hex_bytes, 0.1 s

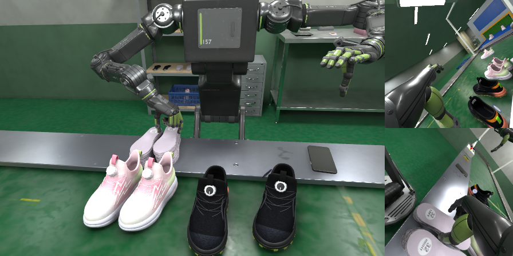R -96 435 820, -2 100 -6, 99 1 -15, 38, tips 16 10 125, 15 82 125, 6 44 75, -10 40 66, -22 39 60. L 353 219 635, -50 78 -39, 62 63 46, 96, tips 15 36 106, 21 -130 107, 4 -130 108, -13 -131 104, -31 -124 84. Camera 513, -1 46 89, 100 3 0

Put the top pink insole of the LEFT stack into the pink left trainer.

8E37F37FE7EC8C07E89B88008008008008008008008008008008008008008008008038037FB800800800000800800800800800800800800800800800800800800800
